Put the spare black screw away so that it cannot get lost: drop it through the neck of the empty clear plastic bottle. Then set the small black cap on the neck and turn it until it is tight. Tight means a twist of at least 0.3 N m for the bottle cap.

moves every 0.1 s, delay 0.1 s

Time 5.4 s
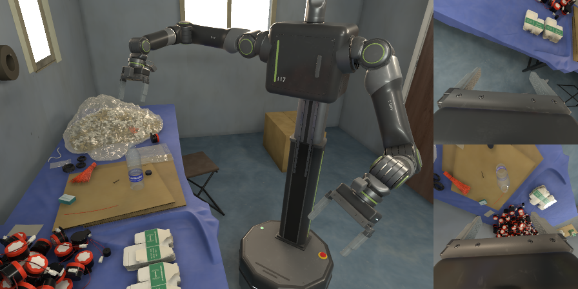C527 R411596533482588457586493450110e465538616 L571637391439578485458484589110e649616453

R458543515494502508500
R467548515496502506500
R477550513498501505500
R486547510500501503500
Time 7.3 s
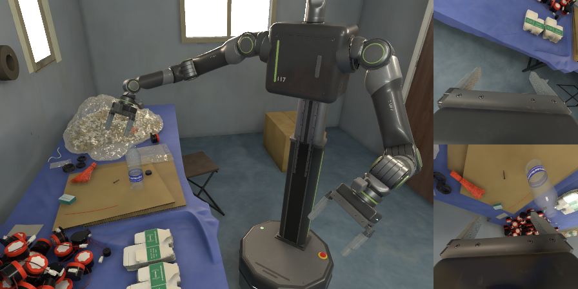C527 R390635542470582451585500448110e468580608 L571637391439578485458484589110e649616453

R502506500e500509498 L502506500e498507499
R502512501e499515498 L501513500e498514499
R501517501e499520498 L501518500e498519499
R501521500e500524496 L501522500e498521500
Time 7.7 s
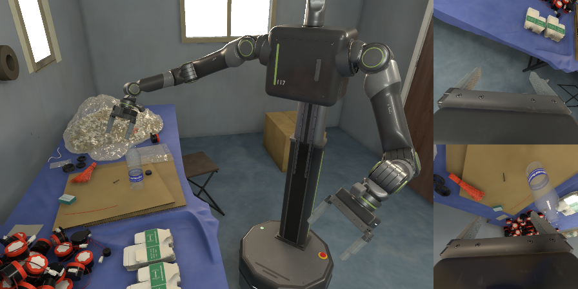C527 R390639542470582451585500448110e468583608 L571641391439578485458484589110e649619453

R502525500e500526496 L501525501e498522502
R502522500e500524497 L501523501e498521501
R501518500e499522497 L502520500e498520499
R501518501e499521498 L502519500e498520499
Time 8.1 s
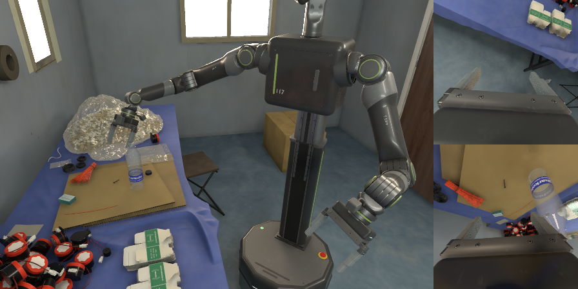C527 R390650542470582451585500448110e468593607 L571652391439578485458484589110e649629454

R502518501e500521498 L501519500e498520499
R502519500e500522498 L501519501e498520499
R501518500e499522497 L501519501e498520499
R501519500e500522497 L502520500e498520499
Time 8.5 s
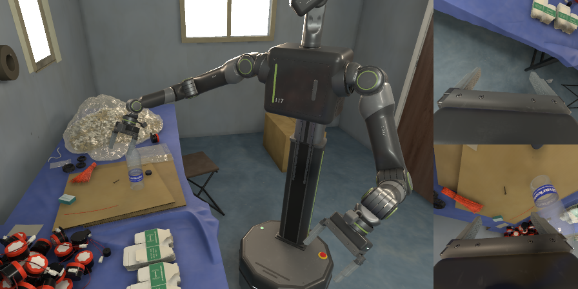C527 R390659542470582451585500448110e468602607 L571661391439578485458484589110e649638454

R502518500e500521498 L502519500e498520499
R502518500e500521498 L501519500e498520499
R501518501e499521498 L501519500e498520499
R501519501e499522498 L501519500e498520499
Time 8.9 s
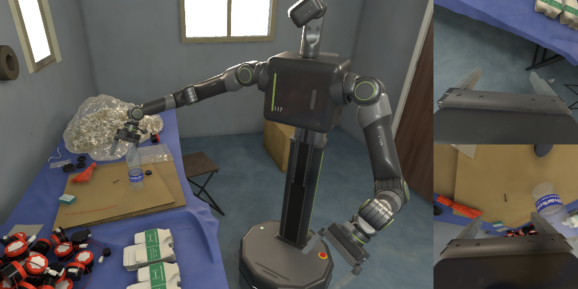C527 R390668542470582451585500448110e468611607 L571670391439578485457484589110e649647454

R501516500e499520499 L501516501e499519498
R502511500e499516500 L501511501e499516497
L502505500e499509498
hold
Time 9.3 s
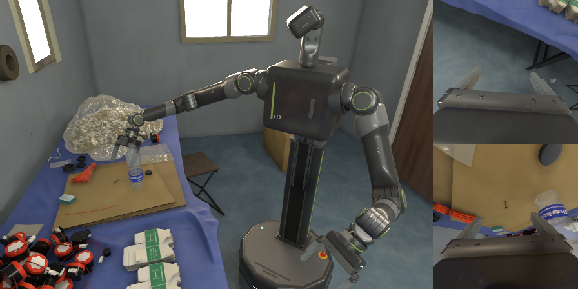C527 R390675542470582451585500448110e468619608 L571677391439578485457484589110e649656453

hold
hold
R501500500
R501500500500500500476
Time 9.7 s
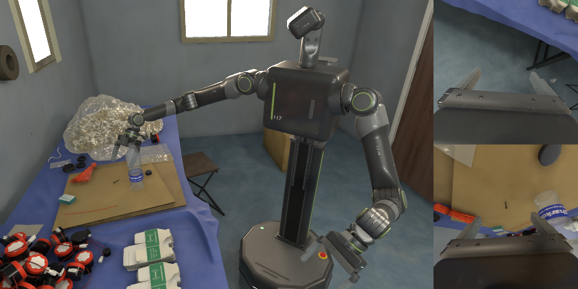C527 R390674542470582451585500448110e468620608 L571677391439578485457484589110e649656453

R499505497
R496512492500499501460
R494517488500498501460
R493519487500498500460
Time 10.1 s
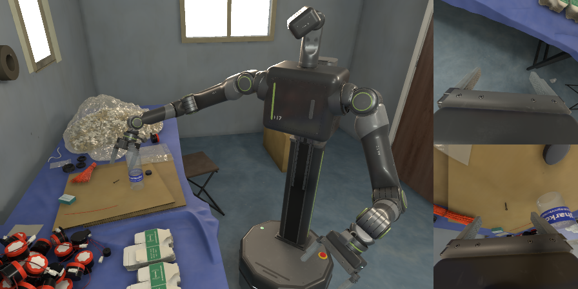C527 R388678540470582451586500449110e468623604 L571677391439578485457484589110e649656453

R495518488500498500500
R496515490
R497511494500499501460
R498509496500500501460
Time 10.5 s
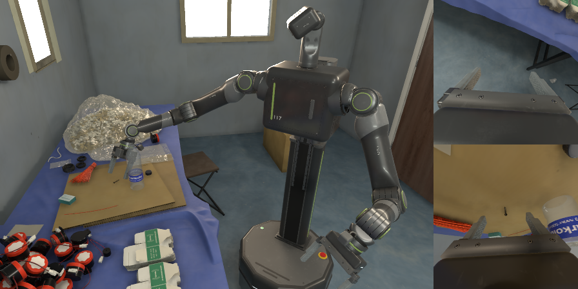C527 R385686534472582450587500451082e467629594 L571677391439578485457484589110e649656453

R499508497500500500460
R500507498500500500464 L501500500
R501506498
R501505499
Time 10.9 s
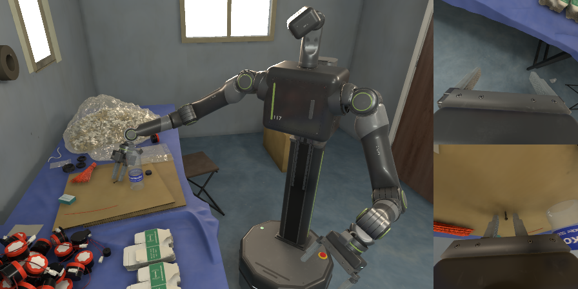C527 R384691533472582450587500451025e466631589 L571677391439578485457484589110e649656453

R501503499500500500476
hold
hold
hold
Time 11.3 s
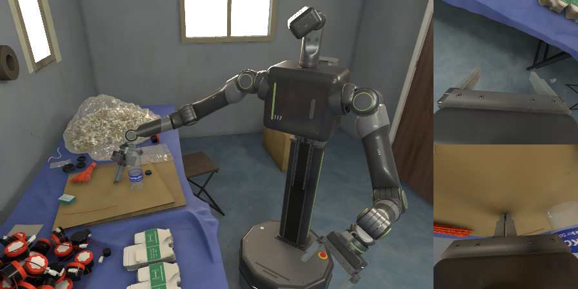C527 R384691533472582449587500452002e466631588 L571677391439578485458484589110e649656453

hold
hold
R501502501 L500498501
R501498500e500496496 L500494501e499495500
R501490500e500489495 L501488500e499487500
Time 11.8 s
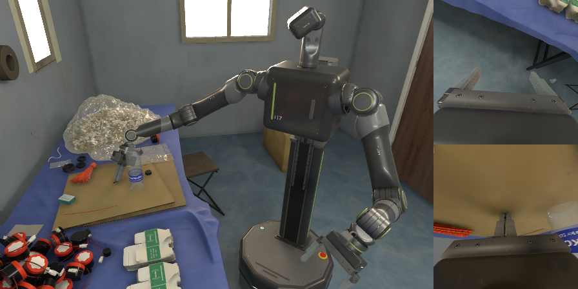C527 R384691533472582449587500452002e466631588 L571676391439578485457484589110e649656453

R501480500e499481497 L501481500e499481500
R502473501e499478499 L502476501e499478498
R502471501e499477500 L502473501e499478497
R501475501e499479498 L502476500e498479498
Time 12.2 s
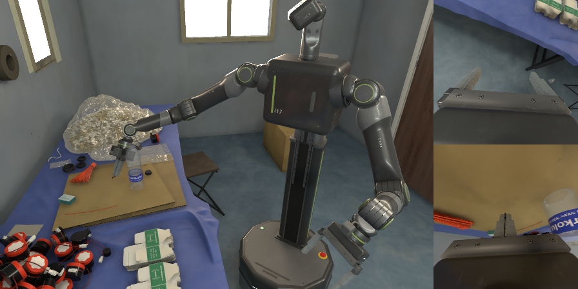C527 R384682533472582450587500451002e466624588 L571667391439578485457484589110e649649453

R501480500e499481496 L501480500e498480499
R501481500e500481496 L501482500e497481500
R502478500e499480497 L501480501e498480500
R502478501e499480497 L501479501e498480500
